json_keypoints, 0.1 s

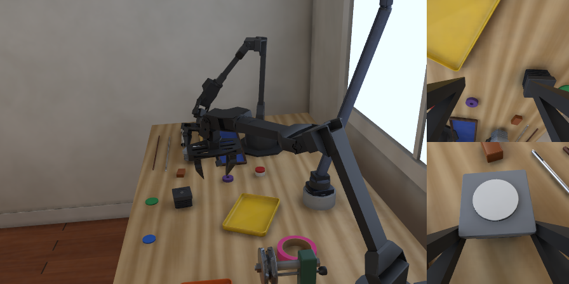R 341 -437 39, 30 53 -79, 86 -51 -1, 59. L 325 -8 148, 0 -30 -95, 100 1 -1, 66. Camera 456 1008 689, -12 -91 -40, -99 16 -6
{"right": {"points": [304.8, -500.3, 134.1, 307.2, -417.0, 39.2, 375.3, -457.2, 38.5]}, "left": {"points": [325.3, 28.7, 262.7, 367.8, -7.0, 147.9, 281.8, -8.1, 148.7]}}

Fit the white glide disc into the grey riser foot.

{"right": {"points": [304.0, -500.9, 125.3, 308.1, -418.8, 30.3, 372.3, -456.7, 29.5]}, "left": {"points": [325.3, 28.6, 262.7, 367.9, -7.2, 148.1, 282.0, -8.3, 148.7]}}
